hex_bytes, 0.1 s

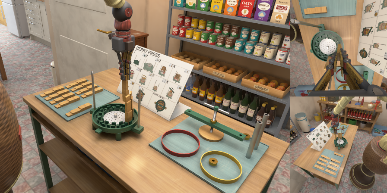R -75 439 986, 3 100 -3, 69 0 72, 7. Base. Camera 678, 2 48 88, 100 -4 0

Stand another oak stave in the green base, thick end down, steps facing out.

78E80C85B8027F3922FF8800800800
